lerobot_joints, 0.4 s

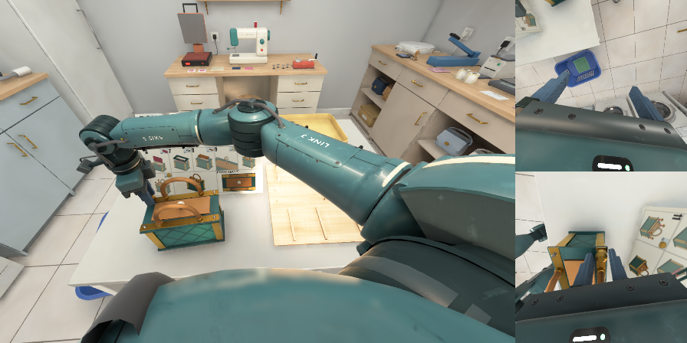R joints 84 -6 -93 54 -94 85 -23, 520 73 151, 1 -1 -100, 99 -12 1, 27. L joints 132 54 -113 78 -69 106 -120, 475 377 426, 0 0 -100, -61 79 0, 110. Torso joints 465. Base. Head -29 46. Camera 100 -39 574, 61 -34 -72, -49 -87 0
{"right_j1.pos": 84.1, "right_j2.pos": -6.3, "right_j3.pos": -92.9, "right_j4.pos": 53.7, "right_j5.pos": -93.9, "right_j6.pos": 84.9, "right_j7.pos": -22.9, "right_grip.pos": 25, "left_j1.pos": 131.6, "left_j2.pos": 54.1, "left_j3.pos": -113.1, "left_j4.pos": 78.4, "left_j5.pos": -69.1, "left_j6.pos": 105.7, "left_j7.pos": -119.8, "left_grip.pos": 100, "t1.pos": 465.3, "forward.pos": 0.0, "left.pos": 0.0, "turn_left.pos": 0.0, "pan.pos": -29.2, "tilt.pos": 45.9}

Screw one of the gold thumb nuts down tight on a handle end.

{"right_j1.pos": 84.5, "right_j2.pos": -6.4, "right_j3.pos": -93.9, "right_j4.pos": 53.7, "right_j5.pos": -93.1, "right_j6.pos": 84.4, "right_j7.pos": -75.5, "right_grip.pos": 25, "left_j1.pos": 131.6, "left_j2.pos": 54.1, "left_j3.pos": -113.2, "left_j4.pos": 78.4, "left_j5.pos": -69.1, "left_j6.pos": 105.7, "left_j7.pos": -119.8, "left_grip.pos": 100, "t1.pos": 465.3, "forward.pos": 0.0, "left.pos": 0.0, "turn_left.pos": 0.0, "pan.pos": -29.1, "tilt.pos": 45.9}
